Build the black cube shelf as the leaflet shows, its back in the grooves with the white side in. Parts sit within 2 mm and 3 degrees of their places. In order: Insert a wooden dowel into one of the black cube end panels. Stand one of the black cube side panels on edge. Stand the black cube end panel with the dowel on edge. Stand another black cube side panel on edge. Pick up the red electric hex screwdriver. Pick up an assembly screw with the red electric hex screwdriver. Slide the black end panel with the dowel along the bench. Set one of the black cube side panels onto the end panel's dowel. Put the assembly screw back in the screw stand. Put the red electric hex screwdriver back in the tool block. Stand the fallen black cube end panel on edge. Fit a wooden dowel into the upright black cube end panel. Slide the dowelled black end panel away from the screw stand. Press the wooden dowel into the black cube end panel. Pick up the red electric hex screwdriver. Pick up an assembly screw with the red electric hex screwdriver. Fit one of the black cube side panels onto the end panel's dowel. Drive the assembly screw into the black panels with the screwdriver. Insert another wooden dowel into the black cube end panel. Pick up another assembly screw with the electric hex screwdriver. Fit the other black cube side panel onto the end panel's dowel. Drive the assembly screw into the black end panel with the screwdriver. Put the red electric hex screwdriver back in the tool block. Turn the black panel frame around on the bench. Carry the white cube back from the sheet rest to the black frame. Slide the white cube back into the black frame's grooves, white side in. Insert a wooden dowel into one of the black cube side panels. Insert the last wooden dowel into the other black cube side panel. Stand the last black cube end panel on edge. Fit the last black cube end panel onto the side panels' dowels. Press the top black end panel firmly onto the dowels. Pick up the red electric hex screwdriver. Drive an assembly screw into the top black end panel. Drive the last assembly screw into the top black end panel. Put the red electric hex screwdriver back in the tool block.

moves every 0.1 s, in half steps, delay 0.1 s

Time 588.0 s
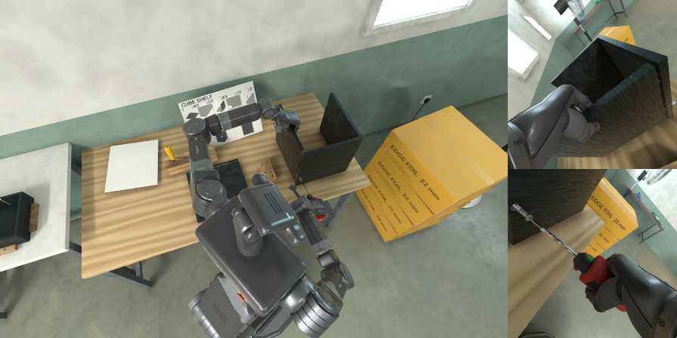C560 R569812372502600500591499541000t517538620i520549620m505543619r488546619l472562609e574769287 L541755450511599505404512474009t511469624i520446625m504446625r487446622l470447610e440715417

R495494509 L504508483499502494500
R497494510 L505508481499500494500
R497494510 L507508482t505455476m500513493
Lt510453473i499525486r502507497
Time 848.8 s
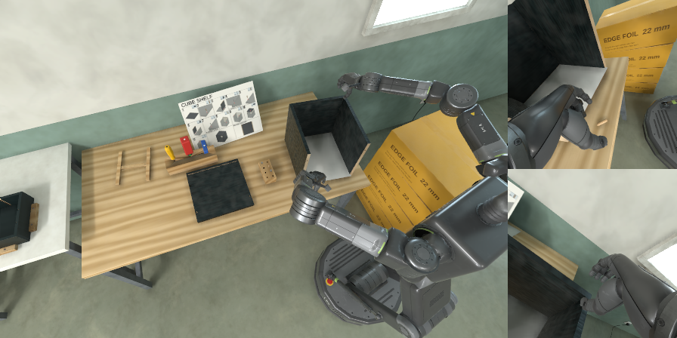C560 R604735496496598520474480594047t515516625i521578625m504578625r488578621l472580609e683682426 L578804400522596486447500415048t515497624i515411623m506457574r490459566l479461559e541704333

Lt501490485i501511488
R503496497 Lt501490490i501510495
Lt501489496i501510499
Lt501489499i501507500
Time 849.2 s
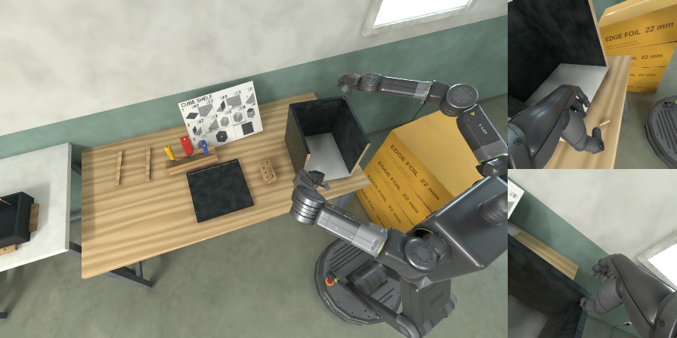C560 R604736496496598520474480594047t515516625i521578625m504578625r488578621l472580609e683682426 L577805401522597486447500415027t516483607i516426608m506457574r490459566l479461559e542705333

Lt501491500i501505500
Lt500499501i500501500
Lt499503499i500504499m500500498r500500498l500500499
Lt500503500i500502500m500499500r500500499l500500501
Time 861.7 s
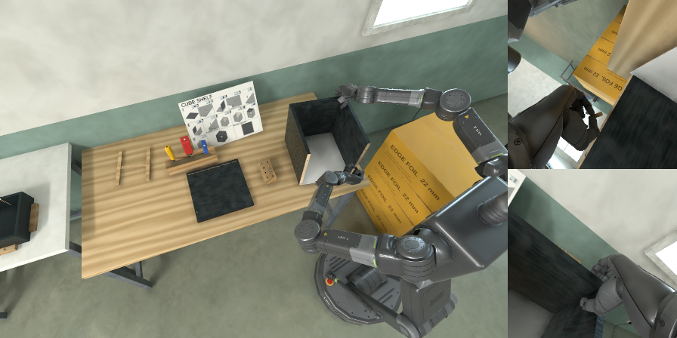C560 R605750496496598521474479594047t515516625i521578625m504578625r488578621l472580609e683689427 L621781417554504584428450549000t517464606i519447608m507456567r490458560l478460554e548744319

R501506498 L518470499538514507500
R501504498 L517468498538514507500
R501506498 L515468497541512507500
R501504498e497500497 L515468494541512507500
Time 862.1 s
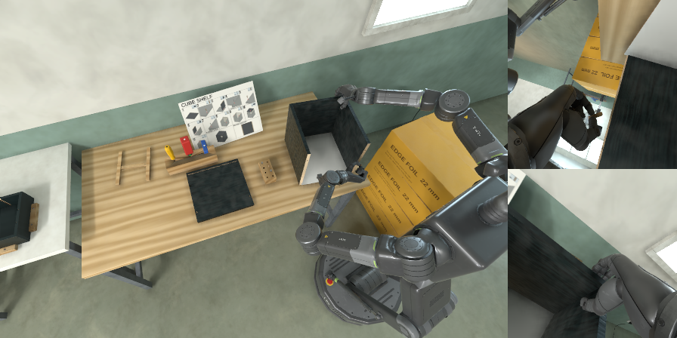C560 R605752496496598521475479594047t515516625i521578625m504578625r488578621l472580609e683690427 L625774416563484576436433539000t517464606i519447608m507456567r490458560l478460554e550747318

R501506498e491500498 L515470494541510507500
R500504497 L515468494539510509500
R501506496 L515470494541510507500
R501504496 L513468493541510507500
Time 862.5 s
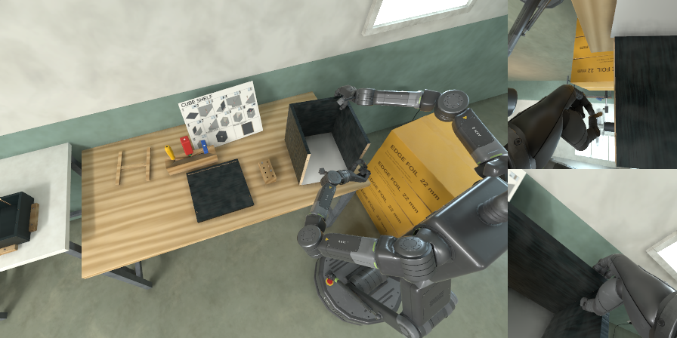C560 R605753496496598521475479594047t515516625i521578625m504578625r488578621l472580609e682690427 L627768415570468565443422523000t517464606i519447608m507456567r490458560l478460554e552751317

R503506497 L513470493539508509500
R501504498 L511472496535508508500
R501504498 L507476501529506505500
R501502498 L502484514520504504500
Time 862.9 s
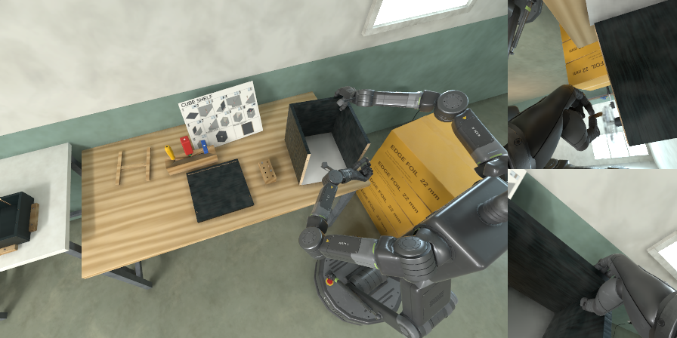C560 R605755496496598521475479594047t515516625i521578625m504578625r488578621l472580609e682691427 L630762414575457551447415506000t517464606i519447608m507456567r490458560l478460554e554753316

R501502498 L500490526512502502500
L498494532
R501500498 L496496527502500501500
hold
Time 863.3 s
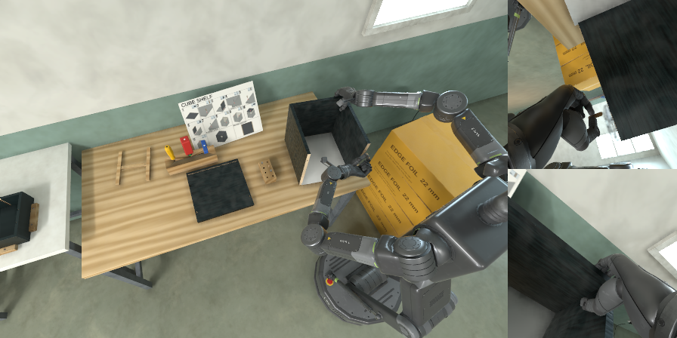C560 R605755496496598521475479594047t515516625i521578625m504578625r488578621l472580609e682691427 L630760419576455547448414501000t517464606i519447608m507456567r490458560l478460554e557754320

L499498504
L501498498
hold
hold
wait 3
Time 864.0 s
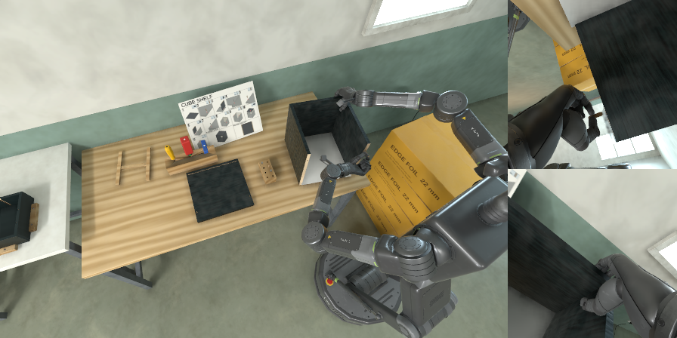C560 R605755496496598521475479594047t515516625i521578625m504578625r488578621l472580609e682691427 L629760420576455547449414500000t517464606i519447608m507456567r490458560l478460554e557754322

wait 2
L500498500
R501498496 L499496504
L499496507
L501496506
R503496497
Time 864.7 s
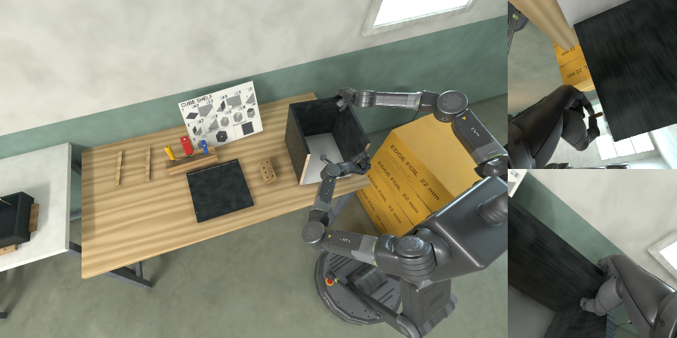C560 R605756495496598521474479594047t515516625i521578625m504578625r488578621l472580609e682691427 L629760421576455547449414500000t517464606i519447608m507456567r490458560l478460554e558754322

hold
hold
hold
R501498498
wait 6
L500498500
L500498503
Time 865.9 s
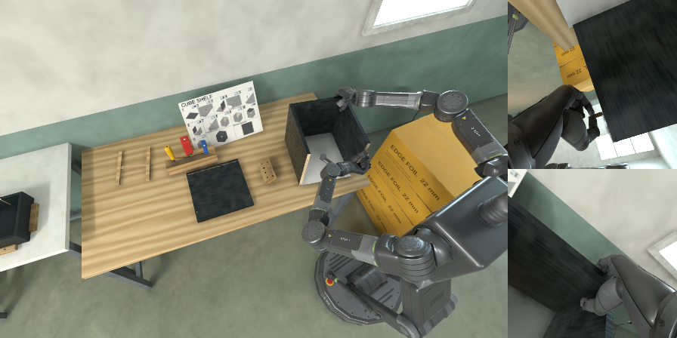C560 R605755495496598521475479594047t515516625i521578625m504578625r488578621l472580609e682691427 L629760421576455547449414500000t517464606i519447608m507456567r490458560l478460554e558754323

hold
L500498503
hold
hold
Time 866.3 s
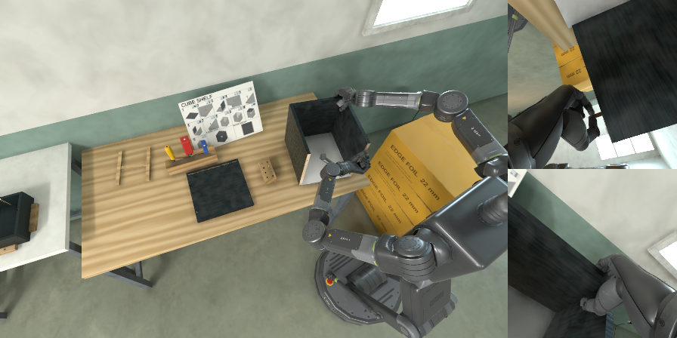C560 R605755495496598521475479594047t515516625i521578625m504578625r488578621l472580609e682691427 L629760422576455547449414500000t517464606i519447608m507456567r490458560l478460554e558754323

L500498500
hold
hold
hold
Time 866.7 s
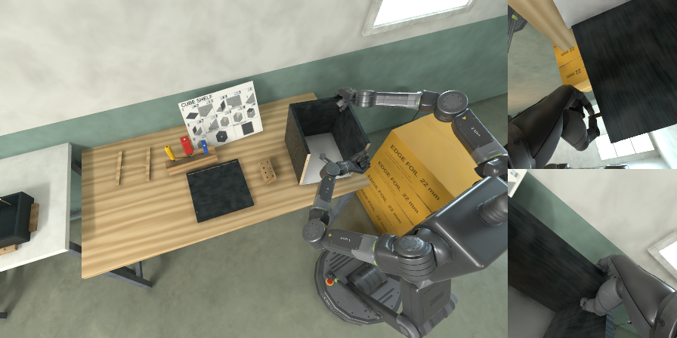C560 R605755495496598521475479594047t515516625i521578625m504578625r488578621l472580609e682691427 L629760422576455547449414500000t517464606i519446608m507456567r490458560l478460554e558754324

hold
hold
hold
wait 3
L502496501t501498500i500503498m500500501l501500500
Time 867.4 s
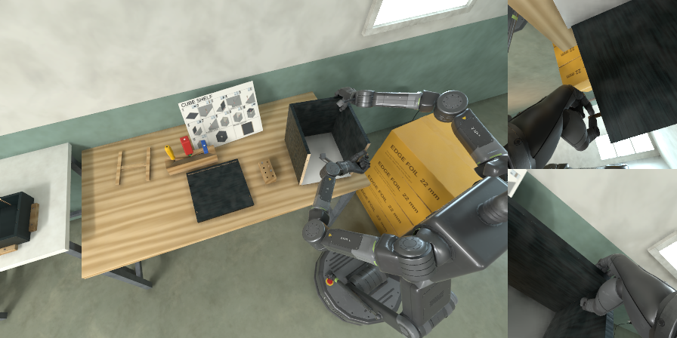C560 R605755495496598521475479594047t515516625i521578625m504578625r488578621l472580609e682691427 L629760422576455547449414500000t517464606i519446608m507456567r490458560l478460554e558754324

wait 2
Lt502497499i501504498m500500499
Lt501496499m500499498r500500499l500499499
Li501505497m500500497r500499498l500499498
Lt501495498i501506497m500500497r500499497
Lt501496498i501505497m500499498l500499498
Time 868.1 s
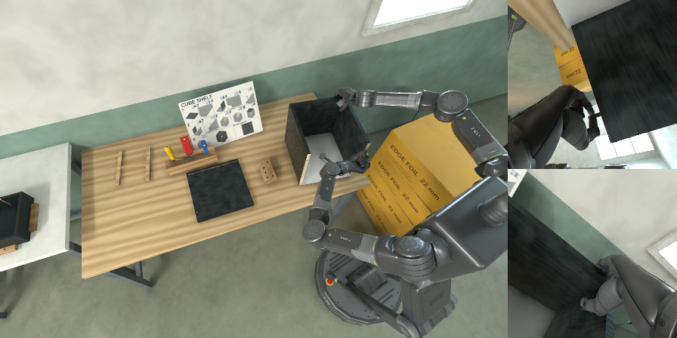C560 R605755495496598521475479594047t515516625i521578625m504578625r488578621l472580609e682691427 L629760423576455547449414500000t518464606i519446608m507456566r490458559l478459554e558754324

Lt501498499i501503498l500500499
Li501504498m500500501r500500501l501501500
L502498501m500501502l501501501
Ri501499500 Li500503498m500501502r500501502l501501502
R503498497 L500498503t500497499i500504498l500500501
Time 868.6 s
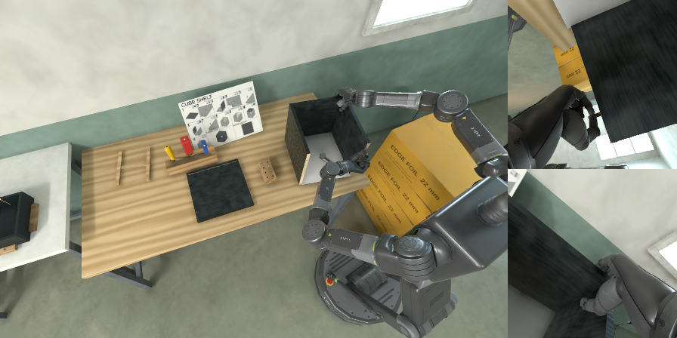C560 R605755495496598521475479594047t515516625i521578625m504578625r488578621l472580609e682691427 L629760423576455547449414500000t518464606i520447608m507456565r490458558l479459552e558754324

R501498496 L499498504r500500499
R501498496 Lt501497499r500500499
Rm500499500 L502496504t501496499m500499499l500500499
L500496503i501505497m500499498r500499499l500499499
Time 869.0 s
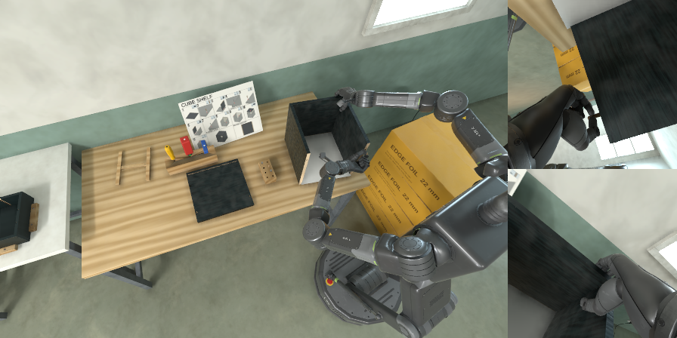C560 R605755495496598521475478594048t515516625i521579625m504579625r488579621l472580609e682691427 L628760423576455547449414501000t517464606i519447608m507456566r490458558l478459553e559754325

Ri500497500 Lt502495498r500499498l500499499
Rm500498500 Lt502494498i501506497m500500498l500499499
Ri500496500r500499500 Li501506496
hold
Rm500498500 Ll501500499
Ri499495500m500497500
hold
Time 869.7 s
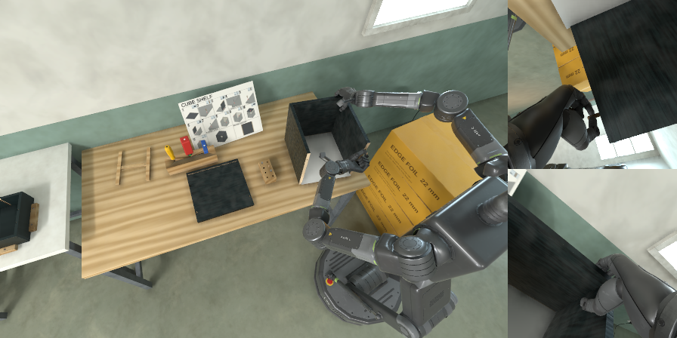C560 R605755495496598521475478594048t515516625i521579626m504578626r488579621l472580609e682691427 L628760424576455547449414500000t517464606i519446608m507455563r490457556l478458551e559754325

Ri499495499
Ri500495499
Rm500498499
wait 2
R501498493 L500498503
R502498491i500495499
R502498491 L499498504
R502498491 L499498504
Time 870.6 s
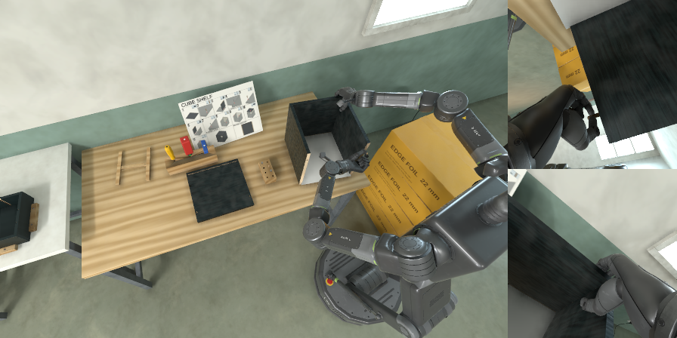C560 R605755495496598521475478594048t515516625i521579625m504578625r488578621l472580609e682691427 L629760424576455546449414501000t517464606i519446608m507455563r490457556l478458551e559754325

R502498491 L498498506
R502498491
Rm500497500
Ri500493500 L497498503
